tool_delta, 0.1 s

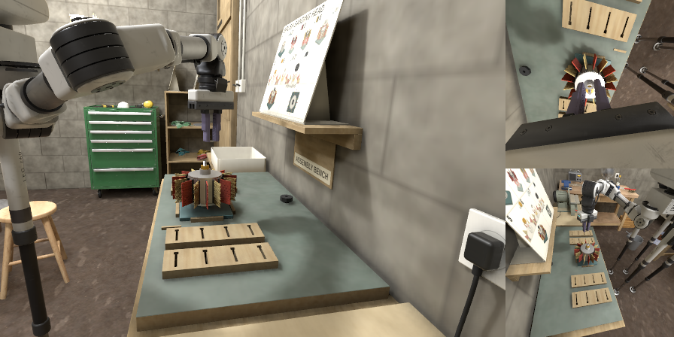R -107 117 808, 0 100 0, -79 0 -61, 18. Base. Camera 377, 1 24 97, 100 -3 0

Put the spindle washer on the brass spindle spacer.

R454489531500499499492 B500500500
